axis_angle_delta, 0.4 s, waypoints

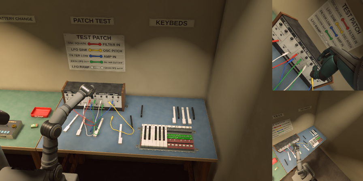R 577 -139 214, 30 -9 -95, 95 10 29, 11, tips 14 23 90, 14 56 92, 6 36 62. Base. Camera -783 -554 1244, 81 7 -58, 9 -100 0

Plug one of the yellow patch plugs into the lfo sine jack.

position: 0.6 -10.5 -4.4; rotation: 0.77 -0.31 -0.56 42.7; thumb: 0.0 -0.1 0.0; index: 0.0 0.0 0.0; middle: 0.0 0.0 0.0
base: 0.0 0.0 0.0
